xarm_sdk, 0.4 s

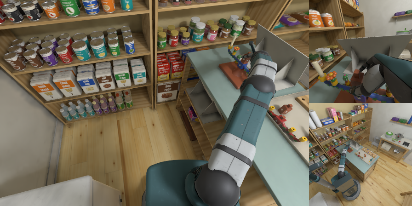R 812 -447 180, 73 15 -67, 22 -97 3, 36, tips 15 12 125, 15 81 126, 6 44 72. Base. Head 0 54. Camera 13 173 768, 58 0 -81, 0 -100 0
arm.set_servo_cartesian([812.4, -446.9, 179.8, 177.5, -48.2, 14.8])
arm.set_gripper_position(316)
arm.move_thumb(15.0, 11.9, 124.6)
arm.move_index(15.1, 81.3, 125.6)
arm.move_middle(6.4, 43.9, 72.1)
base.move(0.0, 0.0, 0.0)
head.move(-0.1, 54.5)

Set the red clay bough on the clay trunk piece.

arm.set_servo_cartesian([812.7, -447.2, 212.9, 177.4, -48.1, 14.7])
arm.set_gripper_position(315)
arm.move_thumb(15.0, 12.1, 124.6)
arm.move_index(15.0, 81.5, 125.6)
arm.move_middle(6.4, 43.9, 73.9)
base.move(-0.1, 0.0, 0.0)
